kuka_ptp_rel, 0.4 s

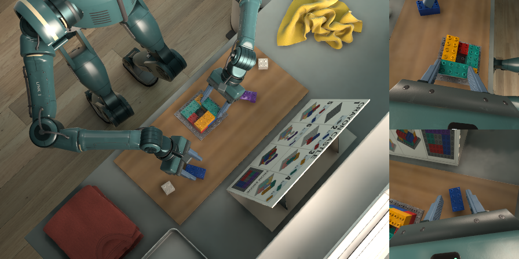R joints 72 38 -75 87 -116 57 20, 623 -140 62, 53 30 -80, 50 -87 0, 54. L joints 68 34 -72 88 -83 64 -43, 510 38 56, 2 -63 -77, -100 -3 0, 62. Torso joints 258. Base. Camera 951 -405 1711, -24 20 -95, 68 74 -2

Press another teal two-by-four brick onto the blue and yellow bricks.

R: PTP_REL {A1 -1.55, A2 -0.09, A3 -0.43, A4 -0.57, A5 -0.94, A6 -1.49, A7 -0.10}
L: PTP_REL {A1 0.85, A2 0.63, A3 1.11, A4 1.17, A5 1.02, A6 0.48, A7 0.47}
L: GRIP(73.4)
